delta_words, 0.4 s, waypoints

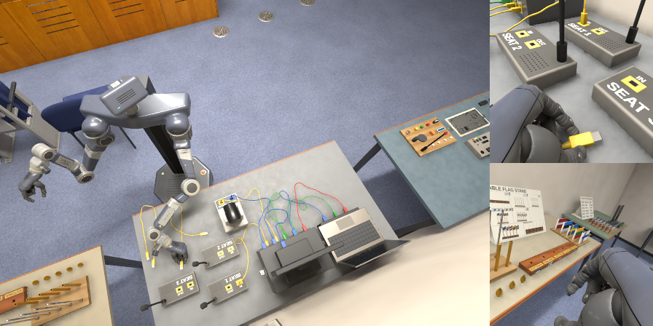R -1011 1163 362, 0 88 -47, -70 -34 -63, 18, tips 15 24 124, 15 70 126, 6 44 74, -10 40 66, -21 39 59. L -349 1462 86, 5 79 -62, -100 0 -9, 3, tips 15 -34 124, 16 -60 126, 6 -44 73, -10 -40 65, -22 -39 59. Base. Camera 1477, 0 90 43, 100 0 0

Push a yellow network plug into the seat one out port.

R right 0 tipaway 0 open 1t500500500i500500500m500500500r500500500l500500500 L right 0 tipaway 0 close 3t502479492i503519492m500500496r500500496l501499496 B500500500
